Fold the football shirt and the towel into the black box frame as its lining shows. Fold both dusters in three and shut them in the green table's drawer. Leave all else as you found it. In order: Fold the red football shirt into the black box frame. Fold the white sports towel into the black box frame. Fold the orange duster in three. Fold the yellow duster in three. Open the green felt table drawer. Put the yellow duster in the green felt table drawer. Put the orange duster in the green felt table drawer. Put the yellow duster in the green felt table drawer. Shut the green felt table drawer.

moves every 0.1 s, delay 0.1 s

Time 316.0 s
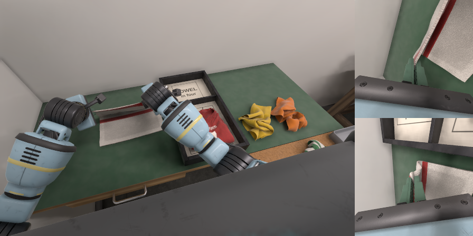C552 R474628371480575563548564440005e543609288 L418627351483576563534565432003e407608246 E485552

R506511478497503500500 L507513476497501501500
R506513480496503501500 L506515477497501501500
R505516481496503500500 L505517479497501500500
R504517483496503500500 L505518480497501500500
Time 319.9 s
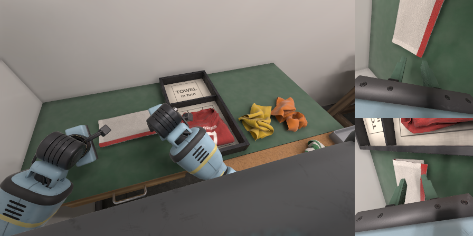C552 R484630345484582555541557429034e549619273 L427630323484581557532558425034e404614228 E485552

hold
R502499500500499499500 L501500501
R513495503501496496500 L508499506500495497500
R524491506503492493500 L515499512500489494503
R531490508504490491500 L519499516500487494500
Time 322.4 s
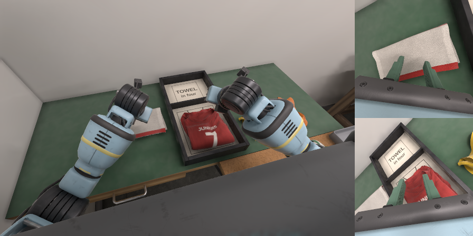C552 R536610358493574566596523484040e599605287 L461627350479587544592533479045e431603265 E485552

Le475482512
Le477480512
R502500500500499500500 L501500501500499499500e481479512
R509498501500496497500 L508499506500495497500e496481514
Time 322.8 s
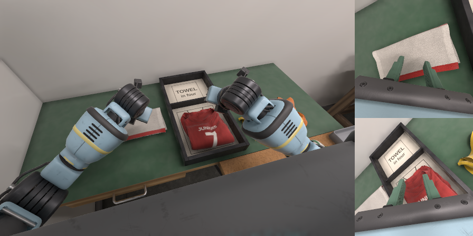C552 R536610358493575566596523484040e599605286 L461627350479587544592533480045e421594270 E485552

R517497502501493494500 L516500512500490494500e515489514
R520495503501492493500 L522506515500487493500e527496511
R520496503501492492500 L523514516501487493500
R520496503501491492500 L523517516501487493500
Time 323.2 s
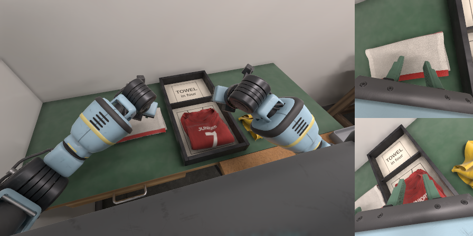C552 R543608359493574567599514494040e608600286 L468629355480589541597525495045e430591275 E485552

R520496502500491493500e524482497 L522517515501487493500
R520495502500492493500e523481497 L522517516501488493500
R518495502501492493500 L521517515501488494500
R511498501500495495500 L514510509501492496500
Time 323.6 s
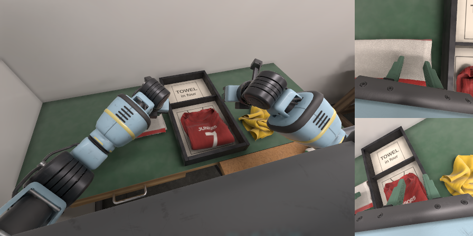C552 R552606360493574566600503507040e617593284 L477637362481590538598514514045e445588278 E485552

R504500500
R500500500500500500500
hold
hold
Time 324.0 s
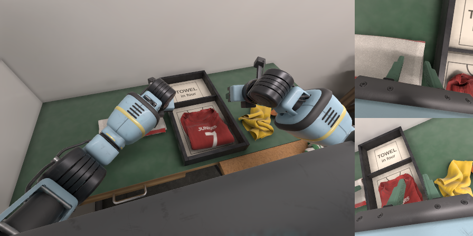C552 R554606360493575566600500510040e619592284 L480638364482591538598512519045e447588278 E485552

hold
hold
L501506502
L502512503
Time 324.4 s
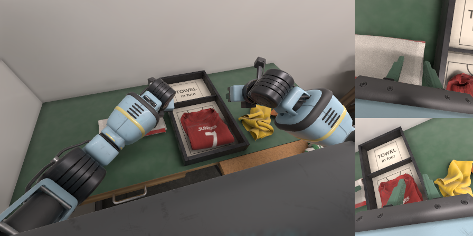C552 R554606360493575566600500510040e618592284 L480639364482591538598512518045e448588278 E485552

L503514503
L503512503
L502507502
hold
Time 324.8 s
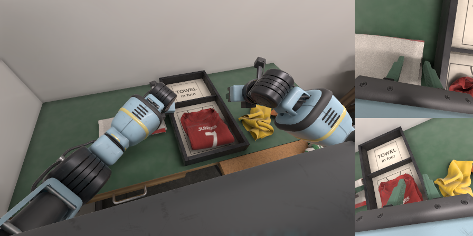C552 R554606360493575566600500510040e618592284 L481644365482591538598512518045e451587278 E485552

hold
hold
L500501500
L500502500
L500503500
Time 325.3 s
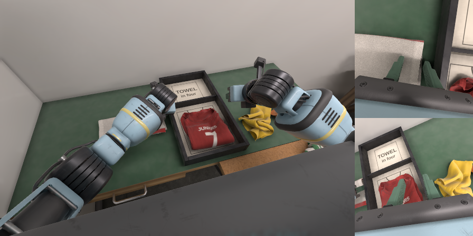C552 R554606360493575566600500510040e618592284 L481645365482591538598512518045e451587278 E485552

L500503500
L500503500
L500503500
L500503499
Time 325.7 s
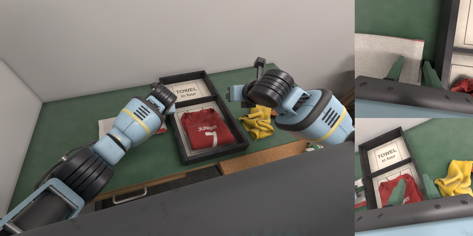C552 R554606360493575566600500510040e618592284 L481646365482591538598512518045e452588278 E485552

L501503500
L500503500
L500502500
L500503500
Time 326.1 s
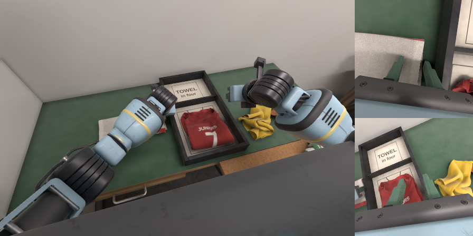C552 R554606360493575566600500510040e618592284 L481647365482591538598512518045e452588278 E485552

hold
hold
L500502500
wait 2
R500500501 L499502500499500500496
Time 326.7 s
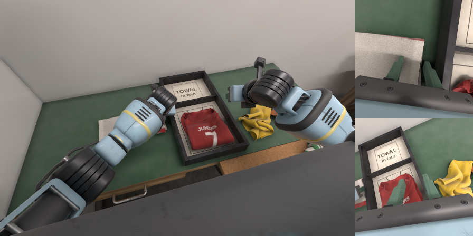C552 R554606360493575566600500510040e618592284 L481647365482591538598512518045e452588278 E485552

hold
L498502500500500500494
L497503499
L497502499500500500494
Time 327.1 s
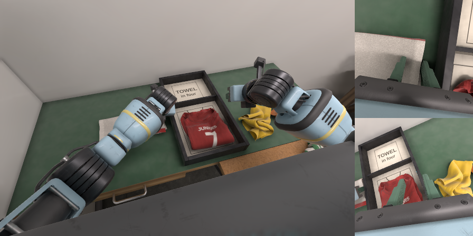C552 R554606360493575566600500510040e618592284 L481648365482591538598512518036e452588278 E485552

L497503499
L498503500500500500495
L497502499
L498503500499500500494
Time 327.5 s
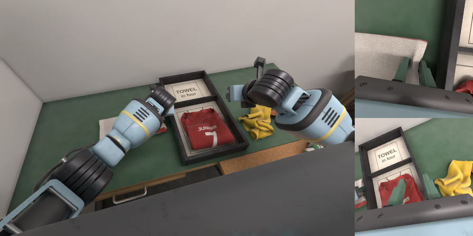C552 R554606360493575566600500510040e618592284 L480647365482590538598512518025e451589278 E485552

L498503500
L499503500500500499494
L498503500
L498503500500500499494
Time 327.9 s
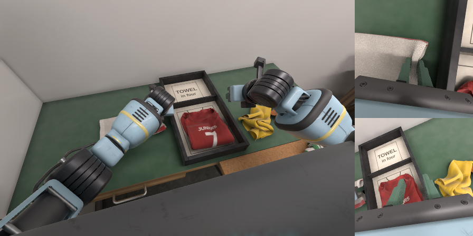C552 R554606360493575566600500510040e618592284 L479647365481591538598513518016e451588278 E485552

L498503500
L498503500500500500493
L497502499
L497503499499500500494
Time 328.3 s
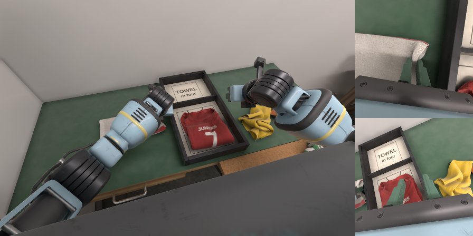C552 R554606360493575566600500510040e618592284 L478647365481590538598512518011e449589278 E485552

L497503499499500500494
L497503499500500500495
hold
hold
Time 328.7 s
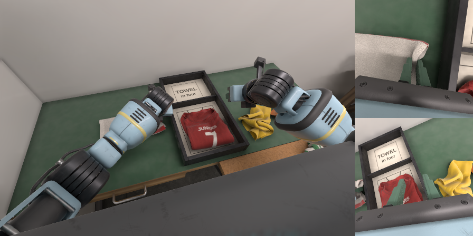C552 R554606360493575566600500510040e618592284 L478647365482590539598512518011e449589277 E485552

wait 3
L494494498499499497500
L490485497500499495500
L487480497501499495500
L487480496501499495500
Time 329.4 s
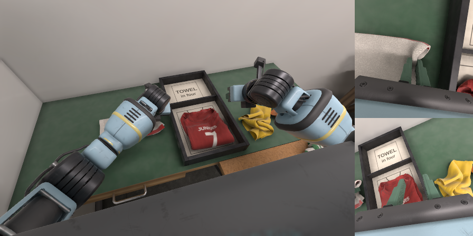C552 R554606360493575566600500510040e618592284 L475643364485591539598508519010e442592276 E485552

L486480496501499495500
L485481495501499494500
L484483495501499494500
L482485494500499495500
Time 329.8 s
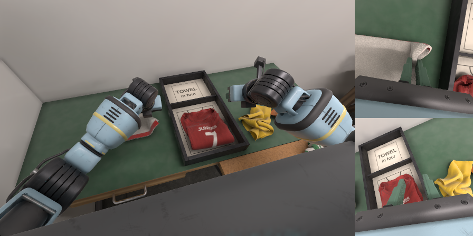C552 R554606360493575566600500510040e618592284 L469634362492591540598499520010e433594273 E485552

L481487494500499495500
L480488493501499494500
L479491493501499494500
L478493493501499495500
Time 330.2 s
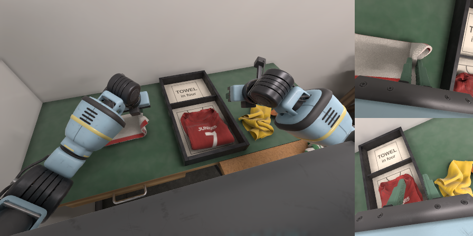C552 R554606360493575566600500510040e618592284 L460629359499591541597491522010e424596269 E485552

L478495493501499495500
L478497493501499494500e479503488
L478501493501499494500
L478503493501499495500
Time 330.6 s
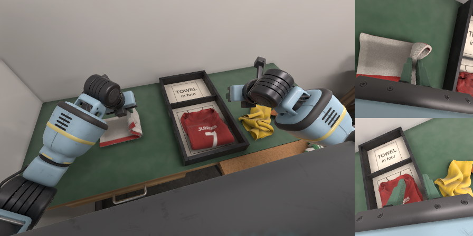C552 R554606360493575566600500510040e618592284 L451627356506590543596483523010e415598264 E485552

L479506493501499495500
L480507493501499494500
L480509494501499494500
L481511494501500495500
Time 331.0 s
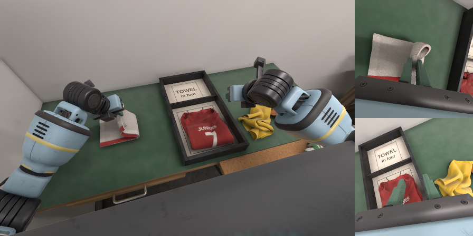C552 R554606360493575566600500510040e618592284 L443629353512589544594475524010e410601259 E485552

L483513494501500495500
L485515495501499494500
L486517495501499494500
L487518496501499495500
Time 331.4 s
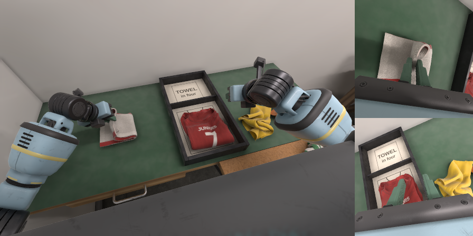C552 R554606360493575566600500510040e618592284 L434635350520587546591466524011e405604251 E485552

L489519497501499495500
L491518497501499495500
L495511498
hold
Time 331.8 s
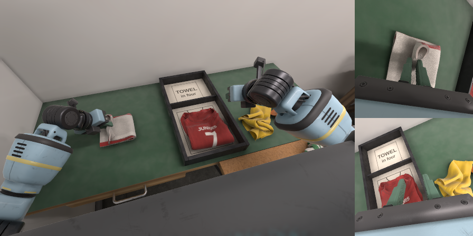C552 R554606360493575566600500510040e618592284 L430643349525584547588460525011e404606247 E485552

hold
R500500500
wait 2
L499499500500500499509
L498498500500500499510
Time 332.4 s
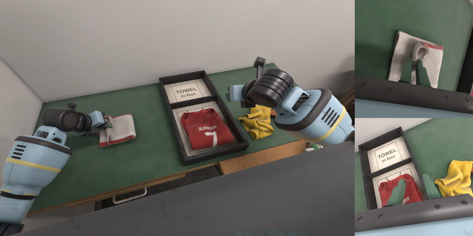C552 R554606360493575566600500510040e618592284 L430643349526584547588459525011e404606247 E485552

L497498499
L497498499500500500519
L497498499
L496498499500500500512
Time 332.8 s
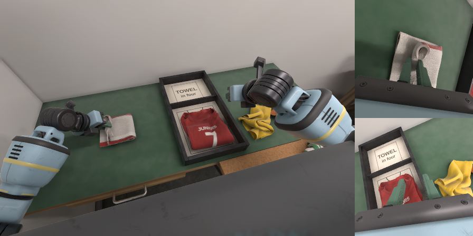C552 R554606360493575566600500510040e618592284 L429642348526584547588459525028e404606247 E485552

L493497498
L490497497
L488498497
L488498497499500501505
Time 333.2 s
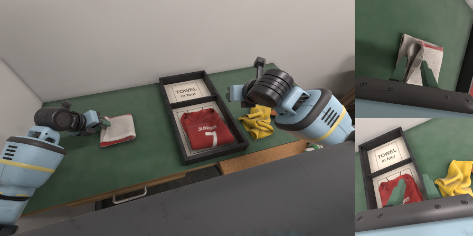C552 R554606360493575566600500510040e618592284 L425641347526584547588459525032e401605245 E485552

L486498496498500505500
L485497496498500509503
L486498496498500511500
L487497496497500511500
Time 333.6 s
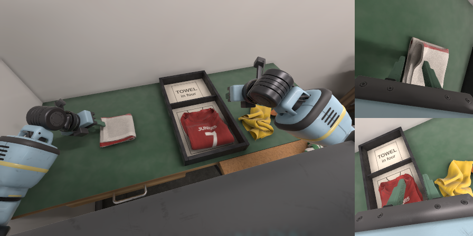C552 R554606360493575566600500510040e618592284 L419640346518587545591468526040e399603245 E485552

L493493498497500509500
L500488499498500507505
L504487499498500506500
L503486499499500506503
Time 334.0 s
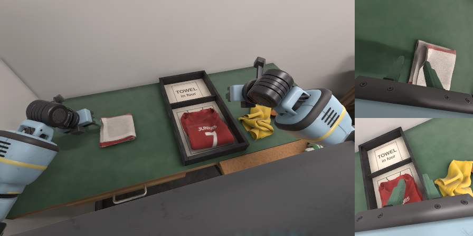C552 R554606360493575566600500510040e618592284 L417637345508590542594479526045e398601247 E485552

L504487500499500506500
L503488500498499505500
L502492500499500503500
hold
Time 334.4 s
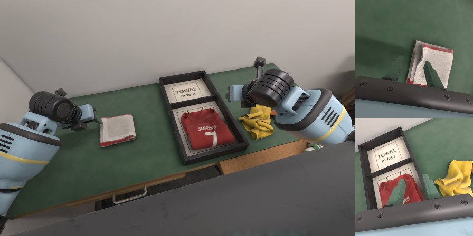C552 R554606360493575566600500510040e618592284 L418631345499592540595489528048e398599251 E485552

hold
hold
L503506501500500498500
L506512503500500496503
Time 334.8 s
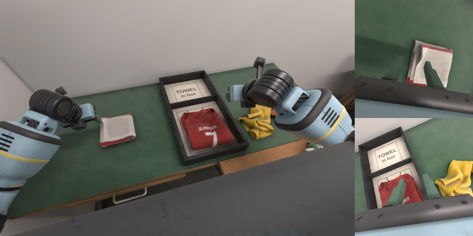C552 R554606360493575566600500510040e618592284 L419632345500592540596488527048e399600250 E485552

L507515503500500496500
L507514503501500496504
L507514503501500495500
L506514503501500495500
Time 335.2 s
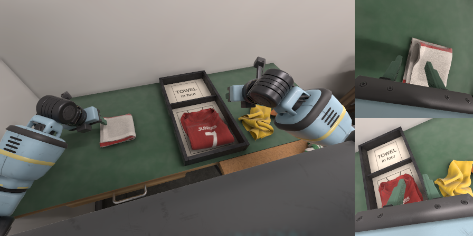C552 R554606360493575566600500510040e618592284 L422638346506591541594481527053e401602250 E485552

L506514503501500495500
L506513503501500496500
L504507502
L501502501500500499500
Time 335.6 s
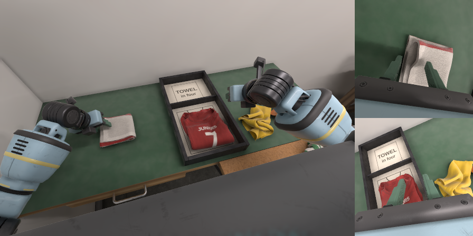C552 R554606360493575566600500510040e618592284 L424643347511590542593476527053e403604249 E485552

L500500500
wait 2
L500501500
L500503500
L500503500
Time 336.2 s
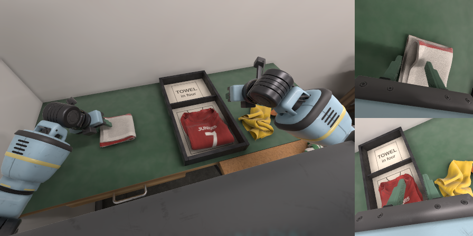C552 R554606360493575566600500510040e618592284 L424643347512590542593475527053e403604249 E485552

L500503500
L500503500
L500503500
L500503500
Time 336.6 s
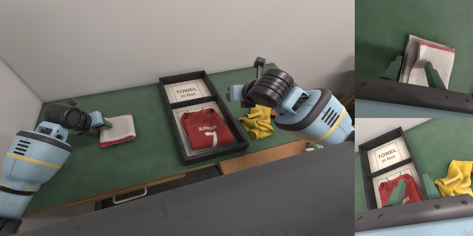C552 R554606360493575566600500510040e618592284 L424645347512590542593475527053e404604249 E485552

L500503500
L500503500
L500503500
L500503500
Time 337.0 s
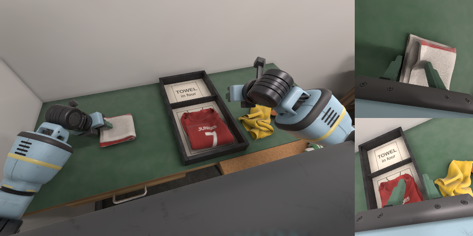C552 R554606360493575566600500510040e618592284 L424646347512590542593475527053e404604249 E485552

L500503500
L500503500
hold
L500503500
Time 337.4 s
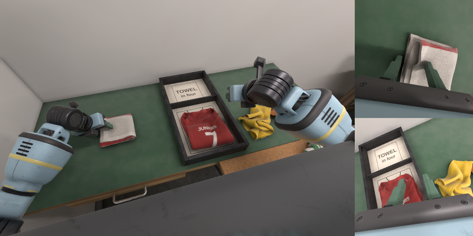C552 R554606361493575566600500510040e618592284 L424647348512590542593476527053e404604249 E485552

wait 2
L501503500500500500495
hold
L502502500500500499490
L502502500
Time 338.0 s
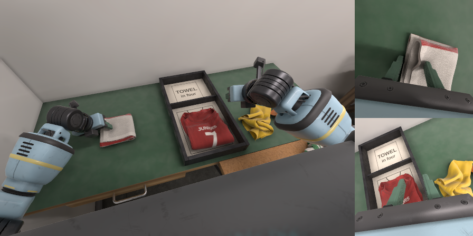C552 R554606360493575566600500510040e618592284 L425647347511590542593476527042e404605249 E485552

L502502501500500500493
L502502501
L501501501500500500494
L502502501
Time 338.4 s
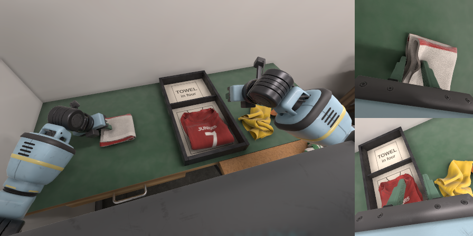C552 R554606360493575566600500510040e618592284 L425647348512590542593475527030e404605249 E485552

L501502500499500500493
L501502500
L500503500500500501493
L501503500
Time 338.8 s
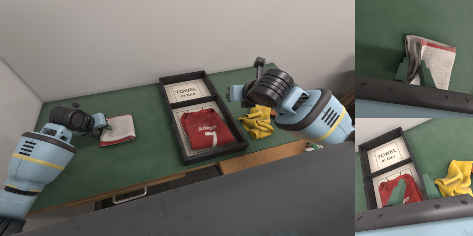C552 R554606361493575566600500510040e618592284 L426647348512590542593475527019e405605249 E485552

L500503500499500501493
hold
L500504500499500500492
hold
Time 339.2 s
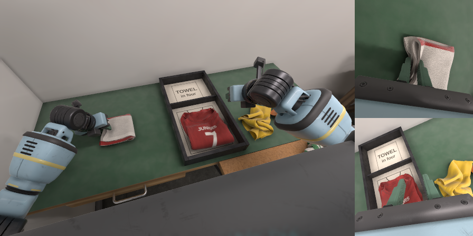C552 R554606361493575566600500510040e618592284 L427647348512590542593475526012e405605250 E485552

L500504499499500501494
L501504500499500501494
L500504499499500500495
L500504499499500500495
